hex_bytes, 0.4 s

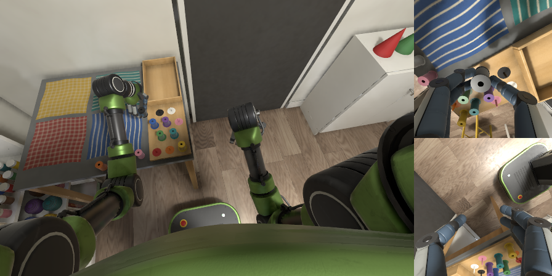R 127 674 353, 0 100 0, -33 0 -94, 60, tips 0 -39 145, 12 38 146, -12 38 146. L -293 696 481, 0 100 -1, 41 0 91, 22, tips 0 19 145, 12 -20 147, -12 -20 146. Base. Camera 808, 0 90 44, 100 0 0

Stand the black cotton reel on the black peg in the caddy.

8037FD80180080080085080080080080080080080080080073CA808B180B7E588AF0D800800800800800800800800800800800800
